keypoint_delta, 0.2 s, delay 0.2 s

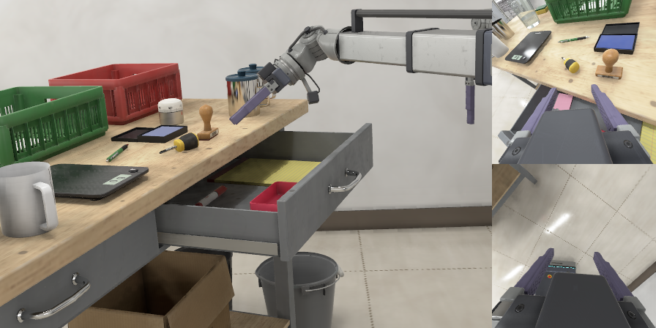R 582 394 1727, 0 100 0, 93 0 36, 80. L -42 299 1463, -78 60 -19, -9 20 98, 69. Camera 1255, -2 27 96, 100 7 0

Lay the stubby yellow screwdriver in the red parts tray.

R500500500 L447503514487491478539525477
